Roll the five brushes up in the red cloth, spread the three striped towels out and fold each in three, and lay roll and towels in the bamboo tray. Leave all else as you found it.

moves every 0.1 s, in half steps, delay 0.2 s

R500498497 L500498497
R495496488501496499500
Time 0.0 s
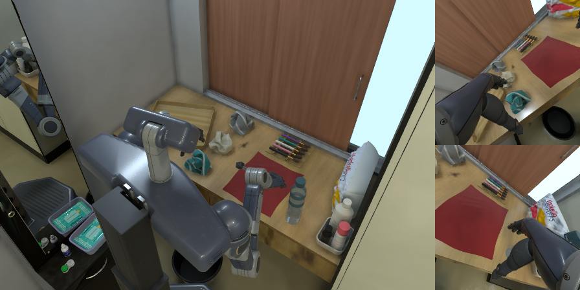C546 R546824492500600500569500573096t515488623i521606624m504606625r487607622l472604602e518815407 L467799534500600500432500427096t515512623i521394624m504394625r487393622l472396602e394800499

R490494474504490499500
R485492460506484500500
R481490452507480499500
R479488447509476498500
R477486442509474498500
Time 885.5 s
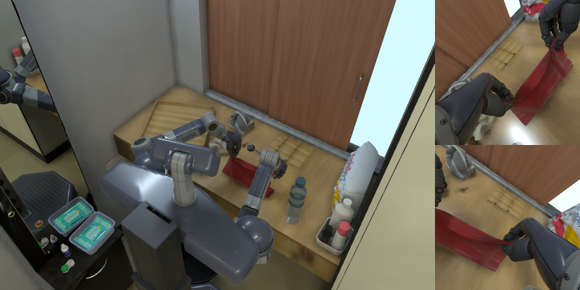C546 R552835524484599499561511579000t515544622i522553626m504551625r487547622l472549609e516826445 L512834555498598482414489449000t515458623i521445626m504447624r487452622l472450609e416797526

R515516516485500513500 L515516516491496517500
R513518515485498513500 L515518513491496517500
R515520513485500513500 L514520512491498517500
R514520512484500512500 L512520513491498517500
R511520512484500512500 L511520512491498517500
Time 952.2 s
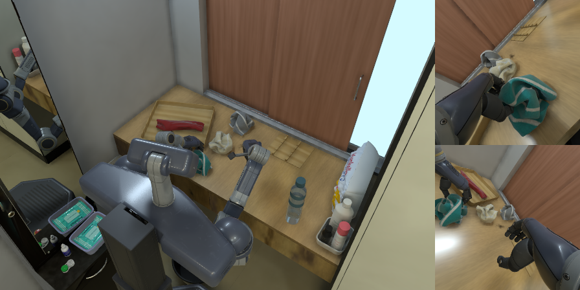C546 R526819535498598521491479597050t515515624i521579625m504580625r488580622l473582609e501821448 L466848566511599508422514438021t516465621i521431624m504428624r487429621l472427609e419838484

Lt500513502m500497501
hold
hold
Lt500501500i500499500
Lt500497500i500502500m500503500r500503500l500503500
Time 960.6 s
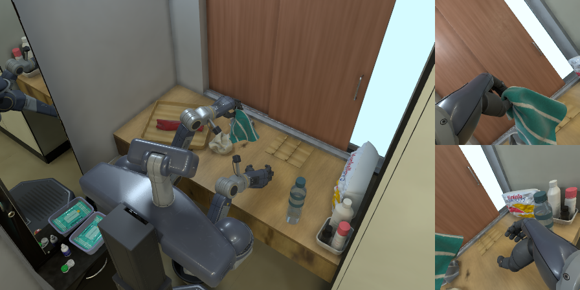C546 R536804508510549587599500489050t515515624i521580625m504580625r488580622l473582609e475834416 L515769552552575542442567453000t517454621i520439626m504442625r487447621l473445609e442818509

hold
hold
hold
hold
hold
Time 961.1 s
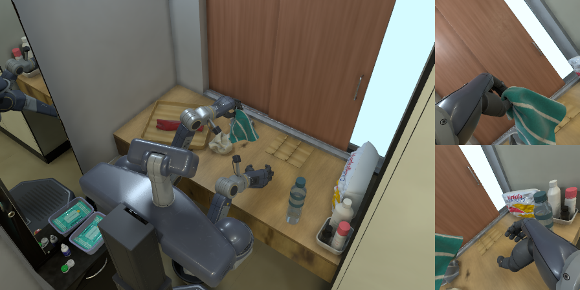C546 R536804508510549587599500489050t515515624i521580625m504580625r488580622l473582609e475834416 L515769552552575542442567453000t517454621i520439626m504442625r487447621l473445609e442818509

hold
hold
hold
hold
hold
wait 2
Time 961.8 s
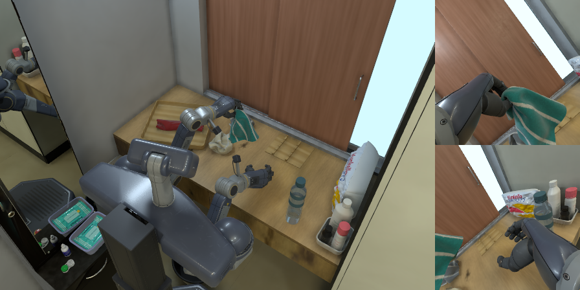C546 R536804508510549587599500489050t515515624i521580625m504580625r488580622l473582609e475834416 L515769552552575542442567453000t517454621i520439626m504442625r487447621l473445609e442818509

hold
R499496499501496501500t500501500r500498500l500497500 L497498497500508500500
R499492501503494500500t500507500i500496500m500498500 L493496495500514500500
R497490503506492500500t500502500i500497500m500497500l500498500 L490494495499518499500
R496490504506490500500t500507500i500496500m500498500 L490494495500520497500
R498490504506490500500t500498500i500499500 L490496495501522499500
R497488506507488502500i500501500 L489498494500524500500
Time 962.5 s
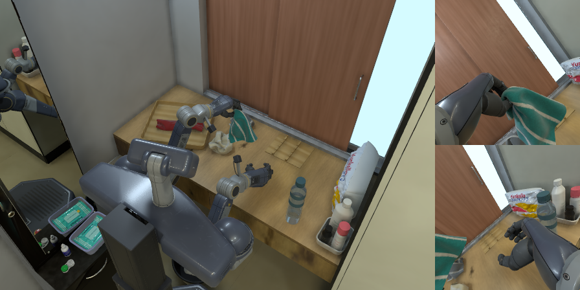C546 R535803509504547588600501495043t515519624i521576625m504577625r488578622l473579609e476834417 L513768552558574534437567461000t517454621i520439626m504442625r487447621l473445609e440818511

R497488506507488502500i500501500 L489494494499526499500
R497486506507488502500 L486494494499528499500
R495484507510486502500 L486494494501530499500e481490515
R495484507510486502500 L487494495501530499500
R495486507508486500500 L487494495499530499500
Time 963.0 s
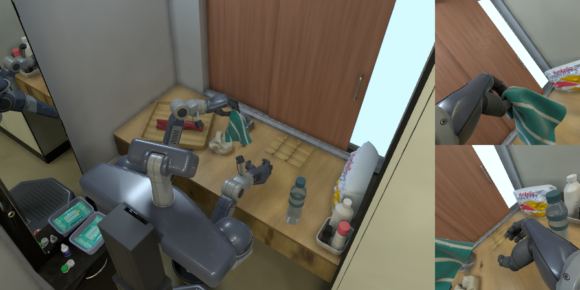C546 R534799512493540591600502507045t515517624i521577625m504577625r488578622l473579609e478835418 L510767550565573519430568479000t517454621i520439626m504442625r487447621l473445609e435817514

R495486507508484500500 L488494492499532499500
R495486507510484502500 L488494492500532497500
R495486507510486502500 L486494494500532497500
R495486507507486502500 L487494495500530500500
R495484507507486502500 L489494494500530500500
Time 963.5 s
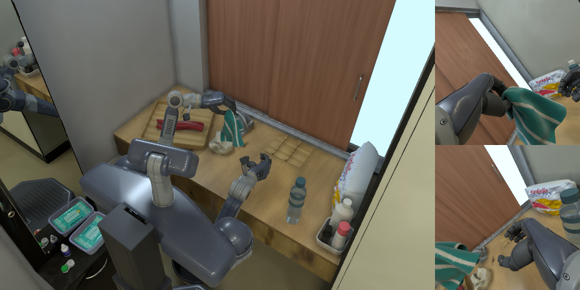C546 R532795514479532592598502521045t515517624i521577625m504577625r488578622l473579609e481835419 L507766548569572498428569500000t518454621i520439626m504442625r487447621l473445609e434812517

R495484507508486500500 L489494494499530499500
R497486506508486500500 L490494492499528499500
R497488506507486502500 L490494492501526499500
R497488506507488502500 L492496494501526499500
R498488504507490502500 L492496494500524500500
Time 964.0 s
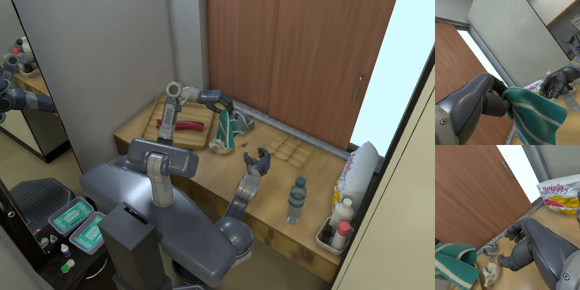C546 R530791517466526590594502534045t515517624i521577625m504577625r488578622l473579609e484835422 L504765547567571479432570520000t518454621i520439626m504443625r487447621l473445609e435806521

R498490504507490502500 L493496495500520500500
R497490503507492502500 L495496494500518500500m500506498
R499492501506494500500 L495496494500516500500
R500494500503496500500
L499498496500502500500
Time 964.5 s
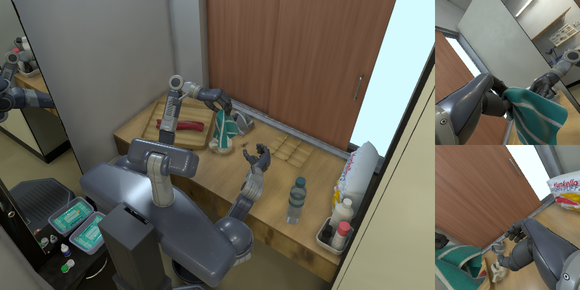C546 R530789519459520589591500542045t515517624i521577625m504577625r488578622l473579609e486835424 L502764546562571467437571533000t518454621i520439626m504444624r487447621l473445609e437800524

hold
L500498497
hold
hold
hold
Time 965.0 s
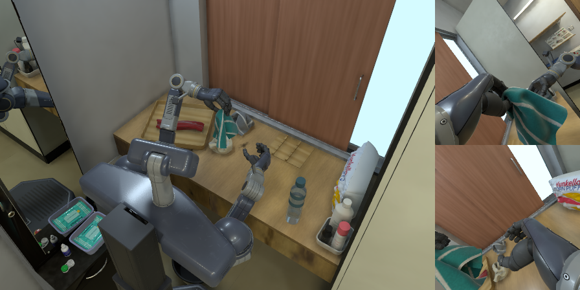C546 R529788519458520588590500543045t515517624i521577625m504577625r488578622l473579609e486835424 L501764546562571466438571533000t518454621i520439626m504445624r487447621l473445609e437800524

hold
hold
hold
hold
hold
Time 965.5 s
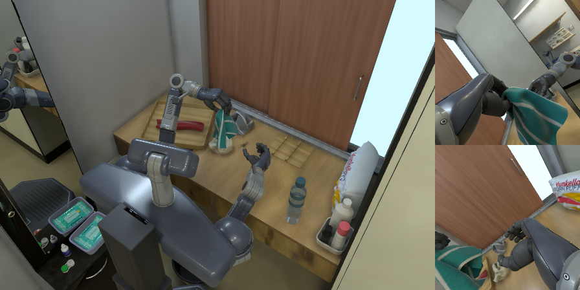C546 R530788519458520588590500543045t515517624i521577625m504577625r488578622l473579609e486835424 L502764546562571466438571533000t518454621i520439626m504445624r487447621l473445609e437800524

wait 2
R496498498506498495500
R493496501512498489500
R491498502515498487500
R490496501516496485500
R489496502516496482500
R490494504521496481500
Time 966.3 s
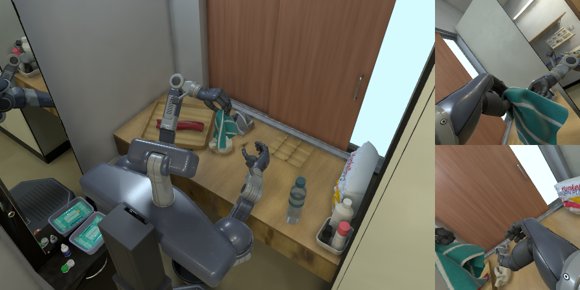C546 R528787520458515589589487544045t515517624i521577625m504577625r488578622l473579609e489838418 L501764546562571466438571533000t518454621i520439626m504445624r487447621l473445609e437800524

R487494504522496480500
R487496504522498480500
R487494504524496479500
R487494504524496479500
R487494504524496479500
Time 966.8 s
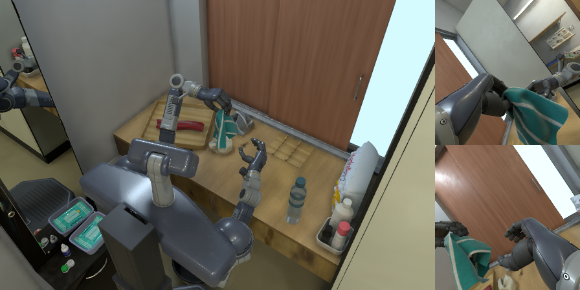C546 R524786522457507590583464543045t515517624i521577625m504577625r488578622l473579609e493840411 L502764546562571466438571533000t518454621i520439626m504445624r487447621l473445609e437800524

R486494505524496479500
R488494505521496481500
R490494504519496483500e507498507
R491492502519496483500
R489492502519498483500
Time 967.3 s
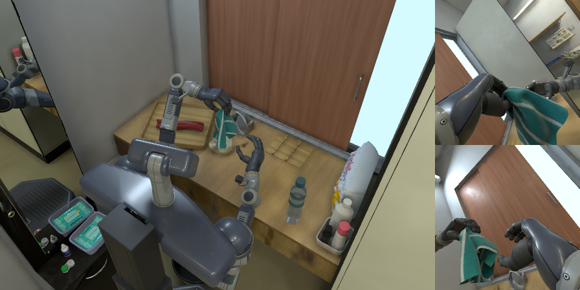C546 R521785524453497588571439535045t515517624i521577625m504577625r488578622l473579609e501842408 L502764546562571466438571533000t518454621i520439626m504445624r487447621l473445609e437800524

R491494502516498485500
R493494501513498488500
R497494497509498492500
R499498496
hold
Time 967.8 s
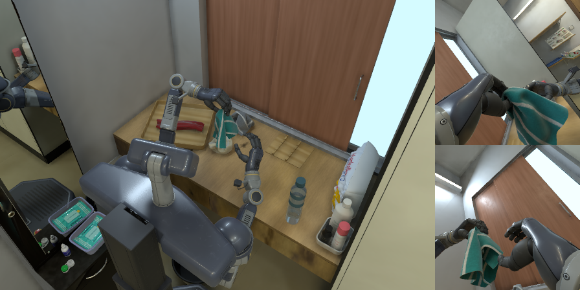C546 R519783525451491587561426527045t515517624i521577625m504577625r488578622l473579609e499841411 L502764546562571466438571533000t518454621i520439626m504445624r487447621l473445609e437800524

hold
R496502504507500505500r500495500l500496500
R494504511515500508500t500507500i500496500m500498500
R494504514518500511500t500503500i500497500m500497500r500497500
R496504514518502511500t500506500i500497500m500498500r500499500
R495506513517502509500t501515497i500492498m500495499l500499500
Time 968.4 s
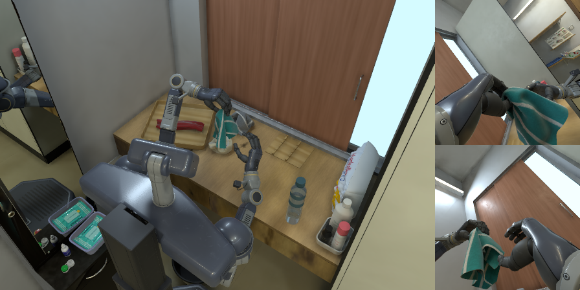C546 R518783527451483586564427522041t515520624i521575625m504576625r488574622l473576609e496840414 L502764546562571466438571533000t518454621i520439626m504445624r487447621l473445609e437800524

R494506511517500509500t500502500i500498500m500499500
R495504513517500509500t501509498i500494499m500496499
R494500514517500509500t499492502i500503501m500500501
R492498512
R492494512
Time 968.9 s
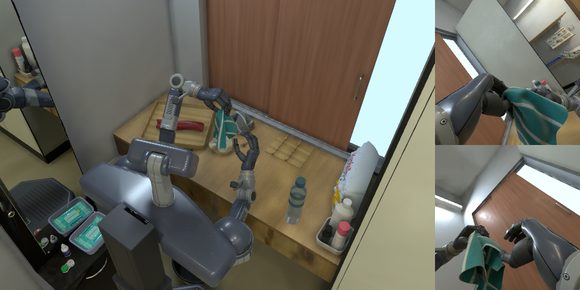C546 R517784531454467582571430511028t515528623i521570625m504573625r488573622l472575609e491838420 L501764546562571466438571533000t518454621i520439626m504445624r487447621l473445609e437800524

R492492512
R491492514
R491492514
R491490514
R492490512
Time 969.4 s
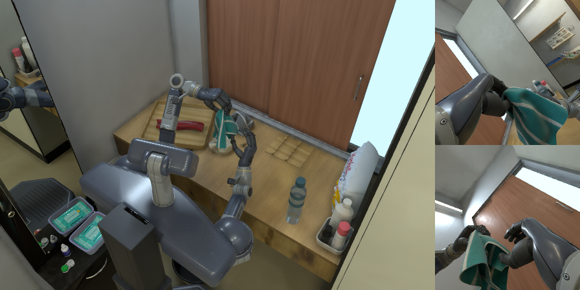C546 R514783536455462581572431508035t515522625i521572625m504573626r488573622l472575609e489835426 L502764546562571466438571533000t518454621i520439626m504445624r487447621l473445609e437800524

R492492510
R496494504
hold
hold
Rt500502500m500499500r500496500l500497500
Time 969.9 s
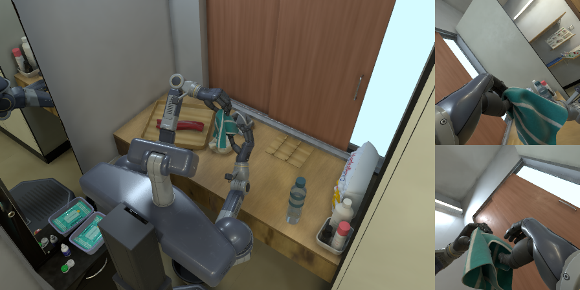C546 R512781539455462581572431508035t515522625i521572625m504573626r488573622l472575609e488833428 L501764546562571466438571533000t518454621i520439626m504445624r487447621l473445609e437800524

Rt501507499i500498500m500498500r500493500l500494500
Rt500504500i500497500m500496500r500497500l500497500
R500498497t501505499m500498499r500496500l500496500
Rt501513497i500493499m500496499r500497500l500497500
Rt500503500i500499500m500499500l500496500
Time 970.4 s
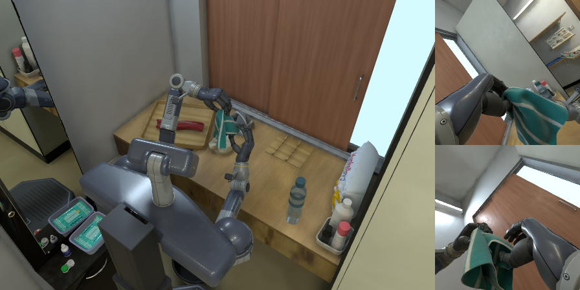C546 R512781539455462581572431509028t515527624i521570625m504570626r488568622l472570609e488833428 L501764546562571466438571533000t518454621i520439626m504445624r487447621l473445609e437800524

Rt500508498i500495499m500497499r500497500l500497500
Rt501514495i500491497m500494498r500497500l500497500
Rt502520492i500488497m500492498l500497500
Rr500498500
Rt501509497i499494499m500496500r499498500l500498500
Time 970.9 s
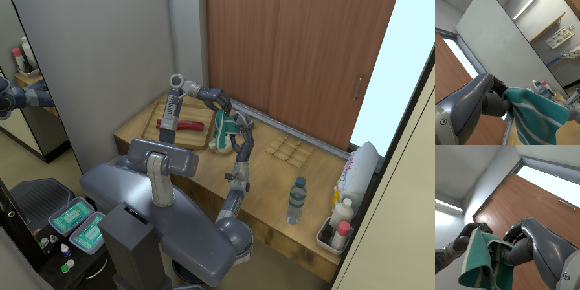C546 R512781539455462581572431509006t516542621i521560623m504564624r488563622l472565609e488833428 L501764546562571466438571533000t518454621i520439626m504445624r487447621l473445609e437800524

Rt501509497i499493498m500497500r499497500l500498500
Rt501510496i499492497m500496499r500497500l500497500
Rt501511496i500491497m500495499r500496500l500497500
Ri500490497l500497500
hold
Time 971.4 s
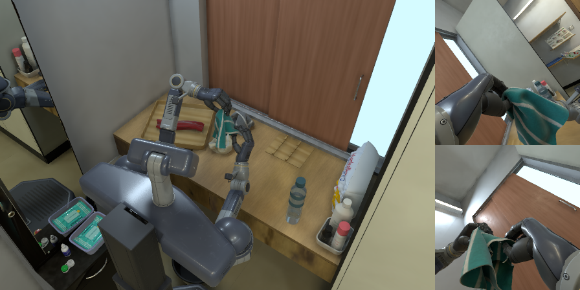C546 R512781539455462581572431509000t516546620i520560624m504560624r487560622l472562609e488833428 L501764546562571466438571533000t518454621i520439626m504445624r487447621l473445609e437800524

Rt502512495i499489497m500495498r500498500l500498500
hold
Ri499488496m500494498l500498500
Rt502513494r500499500
Rr500499500
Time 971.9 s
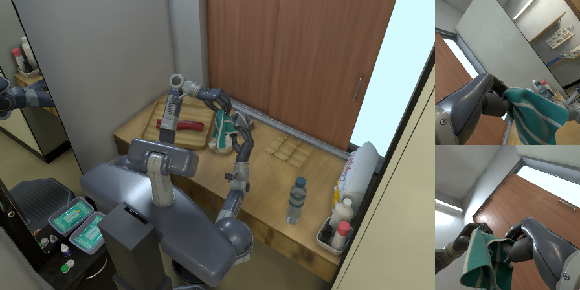C546 R512781539455462581572431509000t516546621i520560625m504558624r487556622l472558609e488833428 L501764546562571466438571533000t518454621i520439626m504445624r487447621l473445609e437800524

Rt502514494
Ri500487496r500499500
Rm500495498
Rm500494498r500499500l501499500
Rt502515493i500486495r500499500
Rr500499500l500498500
Rm501495498r500499500
Rt501516493m501495498l500499500
hold
Ri498486495
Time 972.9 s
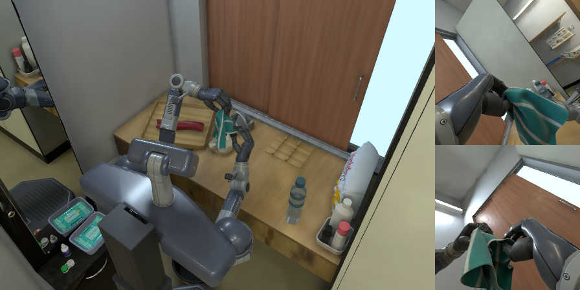C546 R512781539455462581572431509000t517546621i522559625m504556624r487553622l472555609e488833428 L501764546562571466438571533000t518454621i520439626m504445624r487447621l473445609e437800524

Rm500494498r500499500
Rl500499500 Lt499489495i500513495m500502498r500498501l499498501
Rt501516492 Lt498505500i501502498m500493500r500490501l499490501
Ri499485494 Lt497523503i501489499m500483501r500479500l499480501
Lt497529504i500484500m500486501r500482500l499481500
Lt498526503i500483501m500485501r500490499l501487499
Lt499513500i500492500r500493500l501493499
Lt500504500i500498500
